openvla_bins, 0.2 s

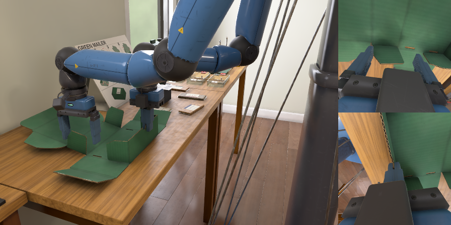R -67 44 924, 0 93 36, -94 -12 33, 2. L -258 71 863, 3 93 36, 94 10 -34, 94. Base. Camera 439, 0 -93 -36

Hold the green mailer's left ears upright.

128 128 128 128 128 128 1 138 119 120 126 130 122 254 128 128 128
